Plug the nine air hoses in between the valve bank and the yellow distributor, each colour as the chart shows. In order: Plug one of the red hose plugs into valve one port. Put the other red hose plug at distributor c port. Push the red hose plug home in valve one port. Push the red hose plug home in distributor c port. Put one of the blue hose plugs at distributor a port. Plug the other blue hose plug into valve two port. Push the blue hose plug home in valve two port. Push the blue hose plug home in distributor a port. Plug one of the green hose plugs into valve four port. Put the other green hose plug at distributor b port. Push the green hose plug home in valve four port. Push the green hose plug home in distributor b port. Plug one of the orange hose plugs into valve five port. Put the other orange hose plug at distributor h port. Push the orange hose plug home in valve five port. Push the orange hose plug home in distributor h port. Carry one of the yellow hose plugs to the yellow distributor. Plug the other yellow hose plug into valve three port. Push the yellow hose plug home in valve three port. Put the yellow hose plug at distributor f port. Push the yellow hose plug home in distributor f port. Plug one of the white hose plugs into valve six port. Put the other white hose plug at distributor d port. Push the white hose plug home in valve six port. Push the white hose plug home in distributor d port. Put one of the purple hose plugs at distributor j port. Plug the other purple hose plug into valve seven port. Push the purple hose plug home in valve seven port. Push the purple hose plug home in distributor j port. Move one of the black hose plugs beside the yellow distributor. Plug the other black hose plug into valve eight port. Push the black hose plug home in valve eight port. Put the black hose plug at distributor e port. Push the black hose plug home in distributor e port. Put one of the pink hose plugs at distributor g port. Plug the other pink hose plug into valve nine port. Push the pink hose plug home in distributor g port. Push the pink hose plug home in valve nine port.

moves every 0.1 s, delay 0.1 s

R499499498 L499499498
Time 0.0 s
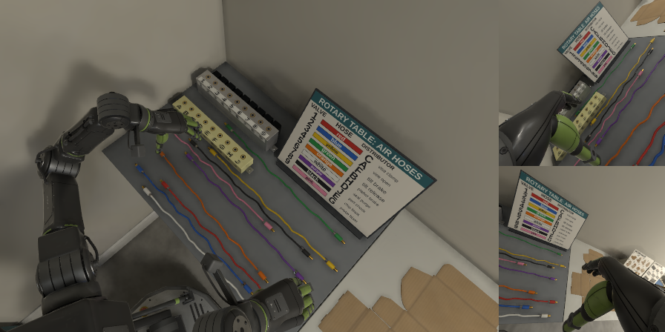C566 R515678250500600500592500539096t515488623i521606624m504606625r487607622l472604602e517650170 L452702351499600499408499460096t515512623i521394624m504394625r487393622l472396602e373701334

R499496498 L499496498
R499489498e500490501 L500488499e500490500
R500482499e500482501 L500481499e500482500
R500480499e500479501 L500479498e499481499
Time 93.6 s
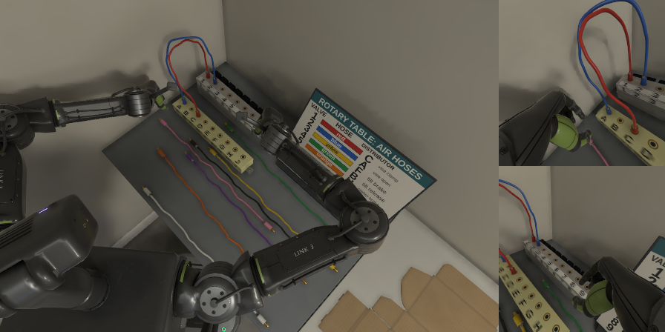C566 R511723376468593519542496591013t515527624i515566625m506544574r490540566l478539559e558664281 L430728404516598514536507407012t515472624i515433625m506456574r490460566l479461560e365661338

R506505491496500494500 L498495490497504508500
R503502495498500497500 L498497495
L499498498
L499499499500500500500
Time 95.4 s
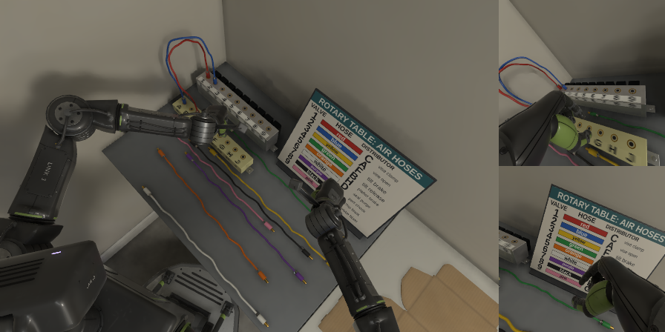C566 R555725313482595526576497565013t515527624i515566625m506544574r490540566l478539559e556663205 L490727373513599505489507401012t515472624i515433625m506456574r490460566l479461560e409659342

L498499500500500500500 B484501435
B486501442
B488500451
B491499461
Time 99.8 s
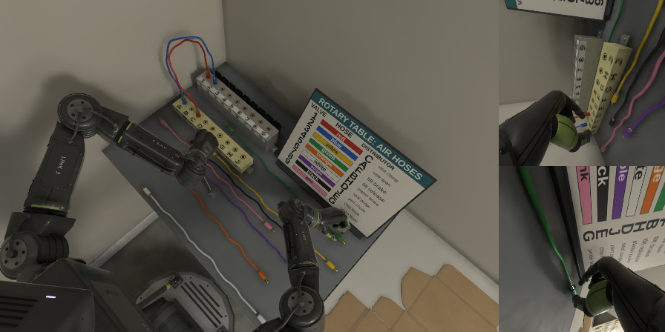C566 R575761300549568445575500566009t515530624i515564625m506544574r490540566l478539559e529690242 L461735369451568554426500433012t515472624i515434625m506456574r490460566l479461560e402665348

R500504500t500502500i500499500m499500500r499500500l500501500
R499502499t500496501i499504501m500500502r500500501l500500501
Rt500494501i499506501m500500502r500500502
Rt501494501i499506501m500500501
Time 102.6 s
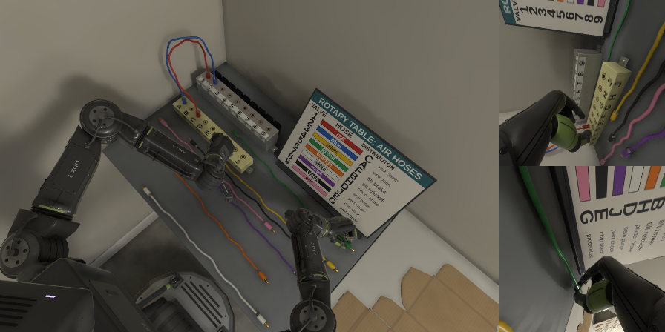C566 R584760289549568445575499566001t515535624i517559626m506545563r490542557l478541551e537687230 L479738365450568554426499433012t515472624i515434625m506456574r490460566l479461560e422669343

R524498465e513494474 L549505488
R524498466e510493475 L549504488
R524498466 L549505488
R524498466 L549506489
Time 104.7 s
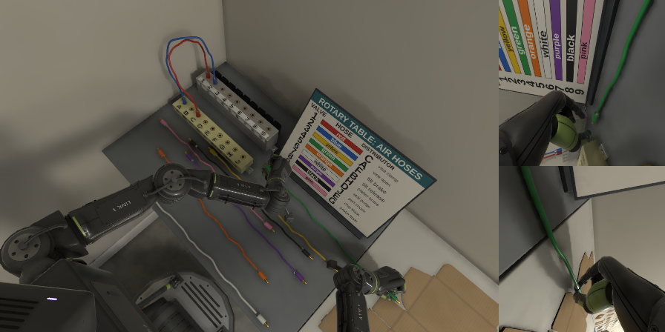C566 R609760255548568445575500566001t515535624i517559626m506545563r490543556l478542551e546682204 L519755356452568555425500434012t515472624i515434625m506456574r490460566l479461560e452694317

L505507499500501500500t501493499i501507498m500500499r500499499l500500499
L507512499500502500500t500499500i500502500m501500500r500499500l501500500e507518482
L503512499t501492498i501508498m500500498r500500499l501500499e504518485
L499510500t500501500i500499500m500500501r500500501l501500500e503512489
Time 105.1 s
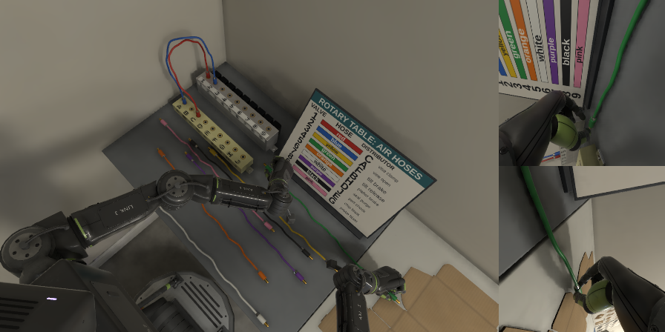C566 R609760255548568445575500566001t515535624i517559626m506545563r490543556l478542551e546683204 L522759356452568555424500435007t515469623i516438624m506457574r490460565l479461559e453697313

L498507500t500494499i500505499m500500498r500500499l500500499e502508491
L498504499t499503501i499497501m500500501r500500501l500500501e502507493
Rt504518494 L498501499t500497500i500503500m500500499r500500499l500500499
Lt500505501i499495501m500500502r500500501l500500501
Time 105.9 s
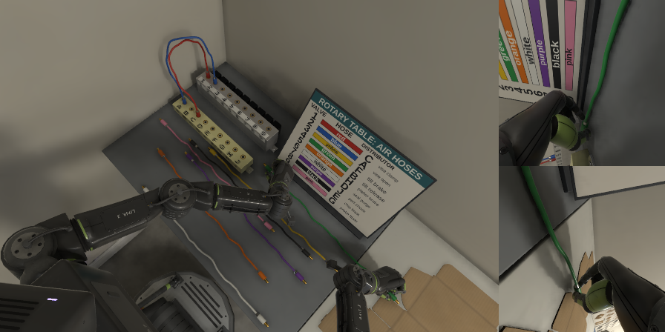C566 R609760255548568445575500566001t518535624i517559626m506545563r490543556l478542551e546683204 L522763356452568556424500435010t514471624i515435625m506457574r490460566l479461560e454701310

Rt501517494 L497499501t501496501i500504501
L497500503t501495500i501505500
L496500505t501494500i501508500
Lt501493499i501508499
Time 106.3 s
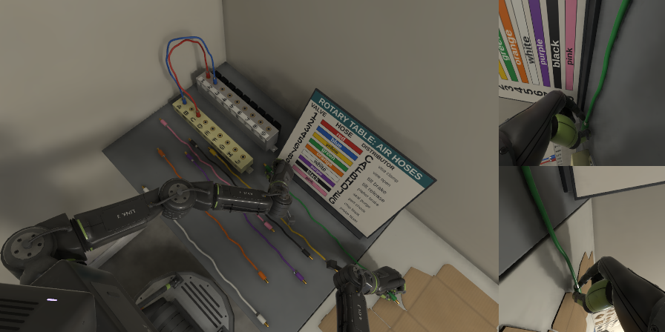C566 R609760255548568445575500566001t517535624i517559626m506545563r490543556l478542551e546683204 L522763357453568556424500435006t514468625i515439626m506457574r490460566l479461560e454701310

Li501508500
Lt501494498i502509497
L497501500t502480492i504523490m500500497r500500498l500499498
Rt500517494 L498499498t504467484i507535480r500500497l501500497
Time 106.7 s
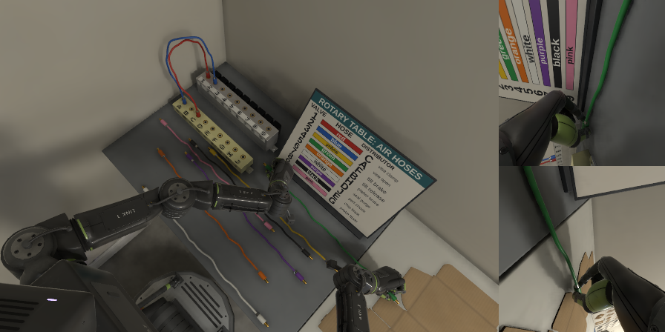C566 R609760255548568445575500566001t517535624i517559626m506545563r490543556l478542551e546683204 L522762358453568556424501435002t515466624i517442626m506457574r490460566l479461559e454701310

L500498494t505463481i507538476m500500497l501500497e502504494
L502496493i504539476m500500497r500500497l501499497
L501490496t510468485i505535480m500500497r500500497l501500497
Lt512474489i505527486m500500497l500500498
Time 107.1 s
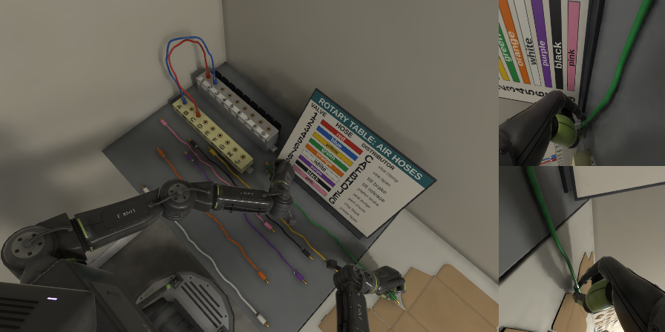C566 R609760255548568445575500566001t517535624i517559626m506545563r490543556l478542551e546683204 L523761356452568555424500435000t509464623i517444626m506456570r490460562l479460556e454702309

R498497500 L498496499t512482494i503519492m500500497r500500497l500500498
Lt511482494i502518493m500500497l500500498
Lm500500497r500499497l500499498
Lt507482494i499519492m500500497l500499498
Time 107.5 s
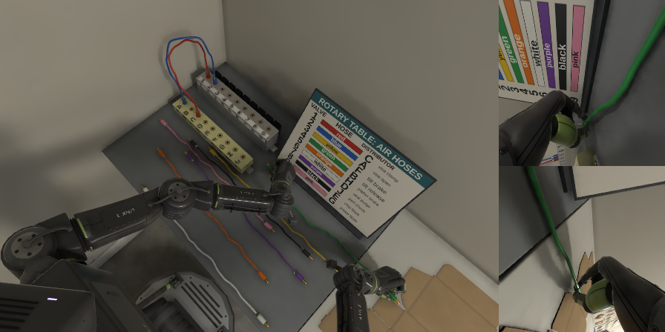C566 R609760255548568445575500566001t517535624i517559626m506545563r490543556l478542551e546682204 L523760355452568556424500435001t514466624i517443626m506456566r490460559l479460553e454701310

L498499500
L497503500t501482493i503519492m500499498r500499498l500499499
L497506499t500488496i502512496m500499499r500499499
L498504499t500497499i501503499m500500501r500500501
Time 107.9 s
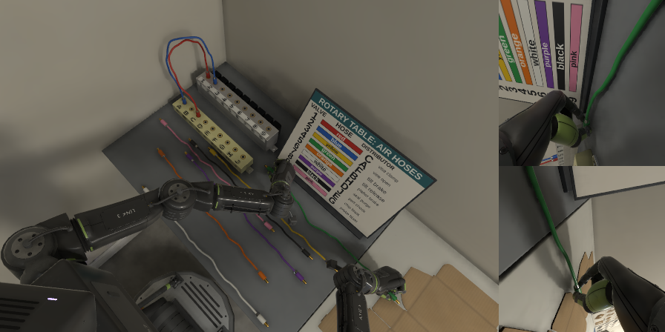C566 R609760255548568445575500566001t517535624i517559626m506545563r490543556l478542551e546682204 L523761356452568555424500435002t519466624i516443626m507456563r490459557l478459551e454701309

Lt500501500i500498500r500501501l500501501
L498500500t500503500i499496500
Lt500506500i499492500m500501501r500500501
Lt499507500i499493499m500500502r500501503l501502502
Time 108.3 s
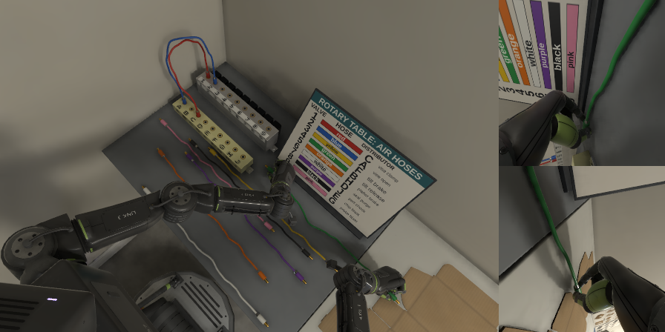C566 R609760255548568445575500566001t517535624i517559626m506545563r490543556l478542551e546683204 L524762356452568556424500435006t517469624i515438626m507456565r490459558l478460552e455702308

L497500500t498496500i501507499m500500510r500501508l501501507
L497501500t498495500i501507499
L497501500l500500505
Li500503500
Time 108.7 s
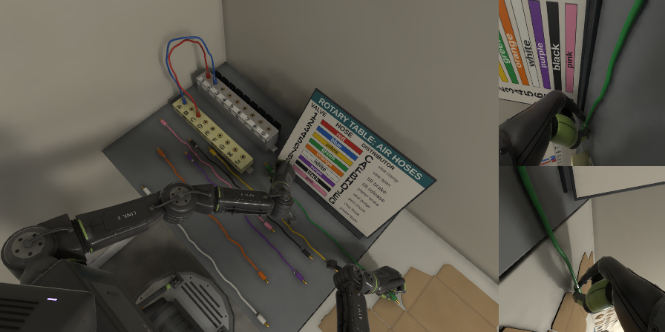C566 R609760255548568445575500566001t517535624i517559626m506545563r490543556l478542551e546683204 L524763356452568556424500435004t514468624i516441625m507456574r491460565l479461559e455703307

Lt502484495i503517494m500500498r500499499l500500499
Lt504471488i506529486m500500497r500500497l501500497
Rt500517494 L497500499t505464481i508536478m500500497
L498498499m500500497r500500497l501500497
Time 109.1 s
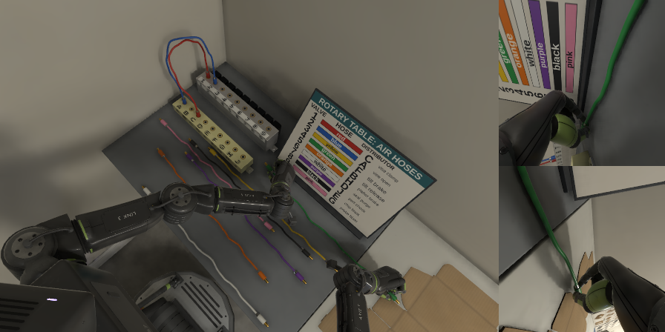C566 R609760255548568445575500566001t517535624i517559626m506545563r490543556l478542551e546683204 L524763356452568556424500435001t514465624i516443625m507456572r491460563l479461557e455703307

L498495498t506464482i508536479m500500497r500500497
L498491498t506465483i508535480m500500497l500500498
L498489499t504472488i505528486m500500497r499500497l500500498
R498498500 Lt503480492i504521491m500500497l500500498
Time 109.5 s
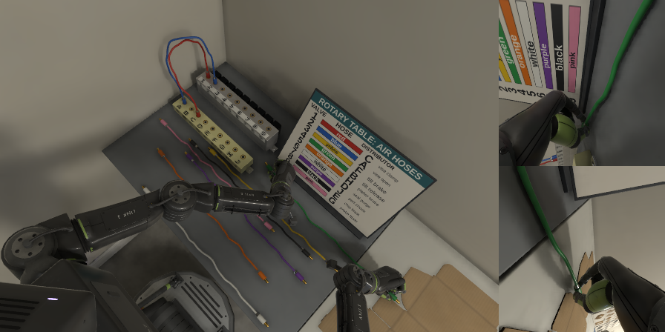C566 R609760255548568445575500566001t516535624i517559626m506545563r490543556l478542551e546683204 L524760355452568556424500435001t514465624i516443625m507456568r491460560l479461554e454701309

Lt503484494i503517493m500500497r500499497l500499498
Lm500500497l500499498
Lm500500497r500499498
R498495500 L497495499499500499500
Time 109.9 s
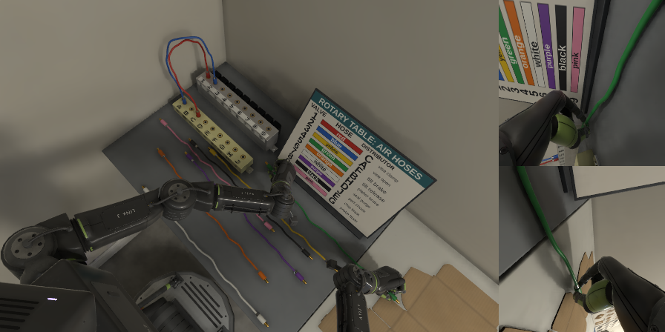C566 R609760255548568445575500566001t516535624i517559626m506545563r490543556l478542551e546683204 L524760355452568556424500435002t515466624i516443625m507456565r490459557l479460552e454701309

R497483502503499502500 L493484499496499498500m500499498r499499499l500499499
R495471504507498505500 L487473500494498495500
R491465507510497508500 L479467499490497492500t503480493i504520491r500498499l500499499
R489465509511496510500 L473466498488496490500t503476491i504524489
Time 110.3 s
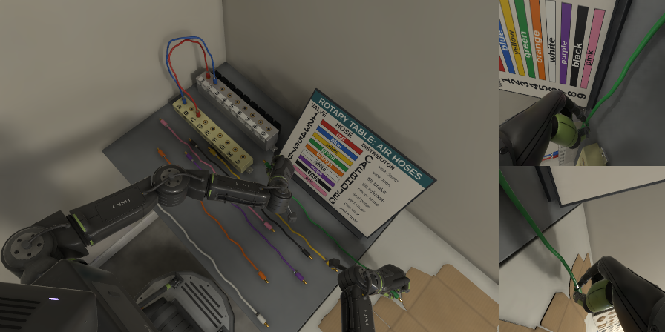C566 R607750257544576453573499568001t516535624i517559626m506545563r490543556l478542551e547677197 L519751354457576548425500433002t515466624i520443626m507455563r490458556l478459551e446696323

R488469511512496511500t500519493i502481492 L470469498487495489500t504473489i502528486
R488475511513496511500t500518493i502482493e499488484 L470474497487494489500t506471487i497528485
R489479511513496511500e499491487 L470478497487494489500t509467484i503533481
R489481511512496511500t502520492i504480492e499494489 L471481496487494489500t511464482i507535479e464495523
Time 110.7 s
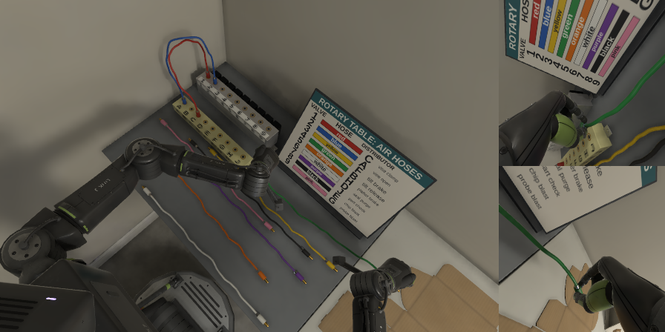C566 R602739263533590472569498572001t515535624i516559626m506545563r490543556l478542551e546671189 L507739352469590530431500428000t508464623i517445625m507455563r490457556l478459551e429693337

R488484511512496512500t501518493i503482493e499497491 L472485496488495488500
R487485512512496512500e499499492 L473486496488495488500t513463482i507534479
R487487511512497512500t502520492i502480491e499499493 L474489496488495488500i507534479
R487489512512497512500t502517494i503482493 L476490496488495488500
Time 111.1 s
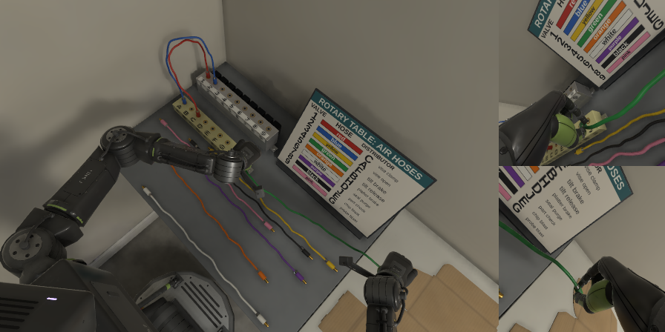C566 R596734269516598490565497576001t514536624i516559626m506545563r490543556l478542551e546670184 L497733350486598512436500423000t506463623i517446625m507455563r490457556l478459551e413693345

R487491512512497512500t502518494 L476492495488495488500
R485493512512497512500 L477492494489496487500
R484494513511497512500i503483493 L478494494489496487500t515468486i506531483
R484495514511497513500t503518493 L479496493489496487500t514480493i503518491m500500499r499499499l500499499
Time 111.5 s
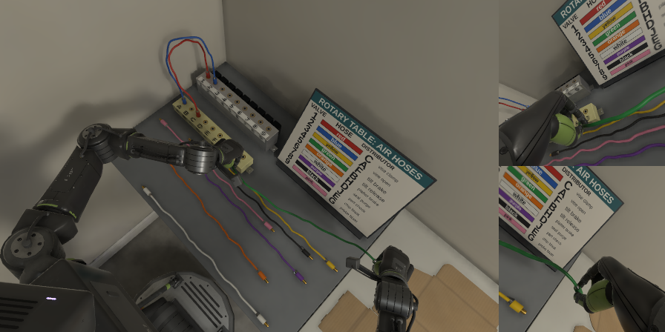C566 R591731274500600506563495578001t514535624i516559625m506545563r490543556l478542551e546671182 L489731347503600497441499419000t501454619i519456621m507455563r490457556l478459551e400696347

R482497515511497513500i503482493 L480497493490496486500t512497500i500502500r499499500l500499500
R481498515511498513500t503522491i504478491 L481498492490495486500t509500501m500501501r500500501l500500501
R479498515510498514500t504526489i505475489 L483499491490495486500
R478497516509500513500t504528488i505473487 L490499489492495487500t508503503i499495503
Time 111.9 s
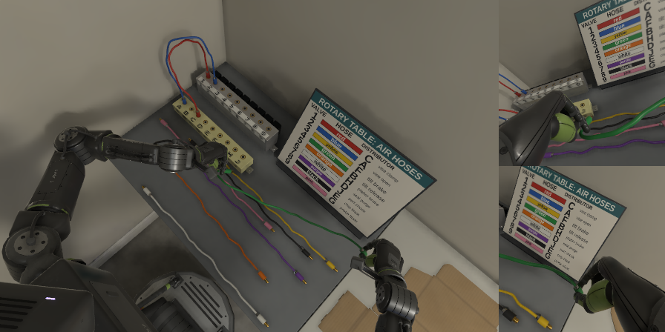C566 R581730282477594523561495579001t515536624i516559625m506545563r490543556l478542551e546676183 L481730343527595482447499415000t509443615i520467616m507454563r490457556l478458551e380700346

R479494516507506509500t503520492i503480492m500501499l500501499 L505499489495491491500t507503503i500496502r500500499
R481490514505511506500t502517494i503483494e500490502 L519499489497487495500i499495503
R483488513504513505500e500486502 L525499489498485497500i499496503m500501499
R482488512504514504500i503482493e500487503 L525499488499484496500i499495503
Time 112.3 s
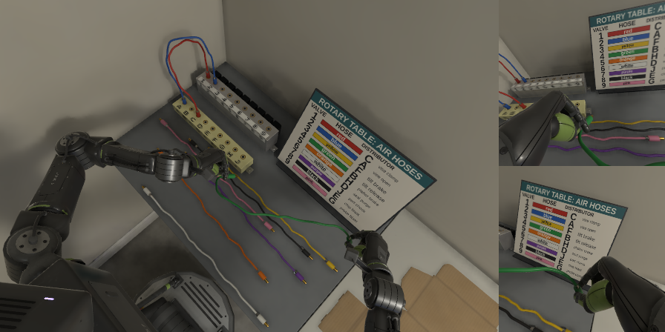C566 R572726290471589535571496570002t515536624i516559626m506546562r490543556l478543550e546673183 L488730338540590483464499407000t508444616i520467617m507454563r490457556l478458551e387705345

R481488512504514504500 L525498488499484496500l501500499
R480488513504513505500 L524498489499485496500t508502502
R480488514503513505500 L524498489499485496500e540507490
R482488513503513505500 L522499489499485496500e538505489
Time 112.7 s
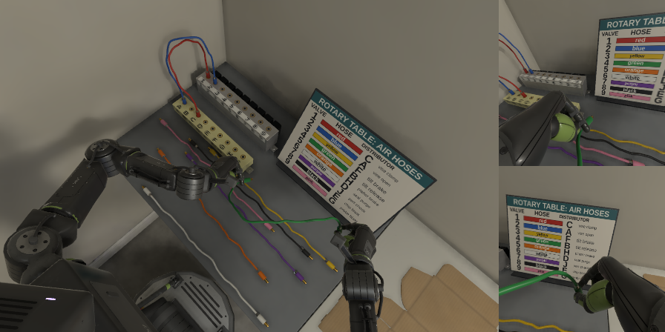C566 R564722296473585545584498554002t514535624i516559626m506546562r490543556l478543550e546670185 L500729334549587492487498401000t508445617i520467616m507454563r490457556l478458551e405709341

R486491510503511504500 L517499491500488497500
R490494506502507503500 L512499494500493498500
R494496503501503501500 L505498497500497499500
hold
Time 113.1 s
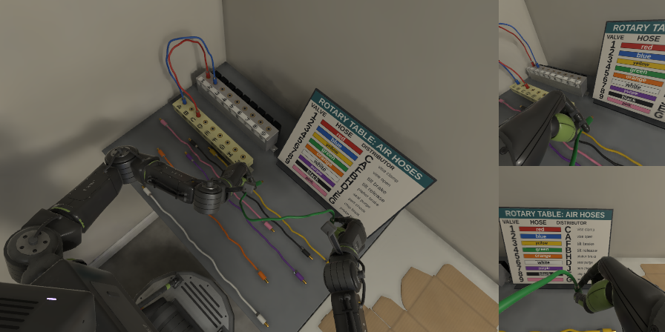C566 R560719299475582551590500544002t514535624i516559626m506546562r490543556l478543550e546670187 L506729331552585498500498400000t508445617i520467616m507454563r490457556l478458551e414711338

hold
R498499500
hold
Rt503518493i503483493m500499501
R499498500500501500500
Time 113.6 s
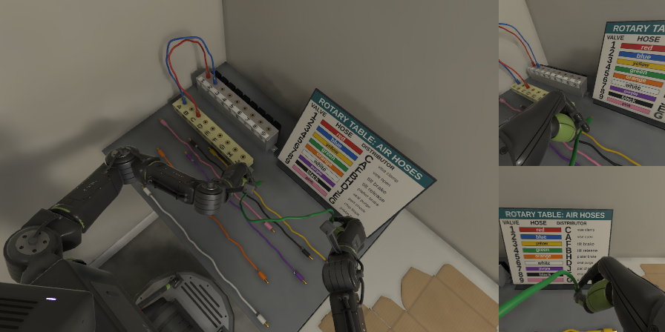C566 R560719299475582551590500544002t514535624i516559626m506546562r490543556l478543550e546670187 L506729331552585498499498400000t508445617i520467616m507454563r490457556l478458551e414711338

R503499496499500500500 L498499501500501501500
R510499490496498498500 L497498504500504504500
R520500483493497496500e499493496 L497497507501507507500
R527500478490496495500e499493496 L497496510501509510500
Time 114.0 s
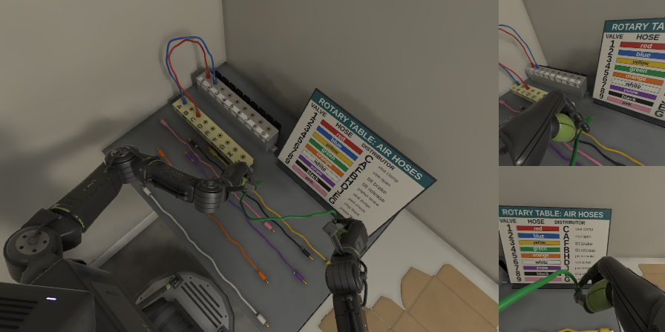C566 R564719296476585547589500545001t515536624i516559625m506545563r490543556l478543550e546668185 L505729332548588496495498400000t508445617i520467616m507454563r490457556l478458551e413709339

R529501476489496494500e499495496 L498496511501510511500
R526502477489496494500e499495498 L502497510502511511500
R523503479489495493500t504521492i504479492l501499501 L504498508503511512500
R522503480489495493500 L505499507504511512500
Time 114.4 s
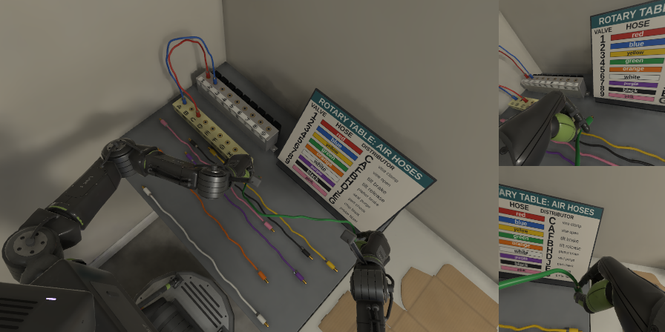C566 R576721287481592533587500550001t515536624i516559625m506545563r490543556l478543550e545667184 L505728336534594492482498402000t508445617i520467616m507454563r490457556l478458551e414704341

R521505480489495493500t503517494i502483494 L506500506504511511500
R519505482489495493500i499482493 L507501505504511511500
R517506483489495492500t505521492i501478491 L508501505505511511500
R515507484489495492500t505525490i504475489 L508502505506511510500
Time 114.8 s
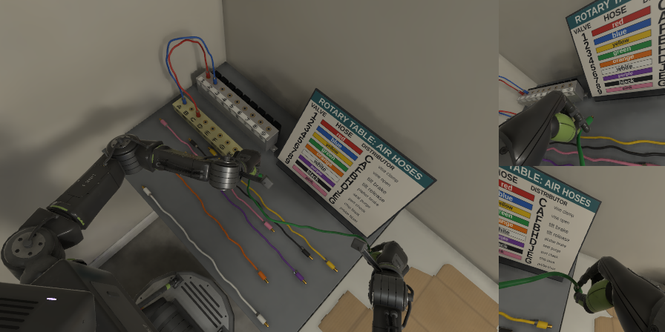C566 R587724277490599514582500558001t515536624i516559626m506545563r490543556l478542551e545666183 L508729339512599494463499407000t508445617i520467616m507454563r490457556l478458551e421698341

R515508484489495492500t504518493i503482493l500500499e500498504 L507502504506511510500
R515508484490495492500t503519493i502481492e500498503 L507503504506510510500
R514508484490495491500t503517494i501482493e500500502 L508504503507510510500
R513510485490495491500i503483493e501501505 L508505502507511510500
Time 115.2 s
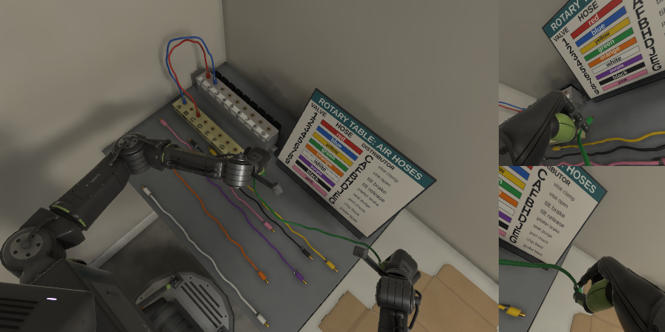C566 R595728269502600498577500564001t516536624i516559626m506545563r490543556l478542550e545666184 L511731342495600502448499414000t508445617i520467616m507454563r490457556l478458551e427694338

R512511486490494491500l500500501 L507505502508511510500
R511511487490494491500 L507506502509510509500
R510513487490495490500 L508509501509509509500
R509514488490498490500 L510511500509507510500
